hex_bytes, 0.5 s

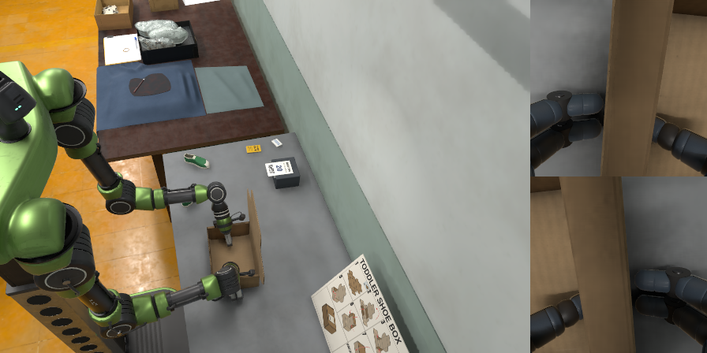R -68 1441 637, 16 99 3, 17 0 -99, 23, tips 0 -19 128, 12 21 131, -12 20 131. L -107 1441 860, 16 99 3, 17 0 -99, 22, tips 0 19 128, 12 -21 131, -12 -21 130. Base. Camera 1444, 2 77 64, 100 -3 0

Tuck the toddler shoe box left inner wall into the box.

8487FD5CB8008077F9BCC8007BE80A8008137FD8008177FF8448035CB80F8187FDBA180085380B8007F37FF8007F37FF800800800
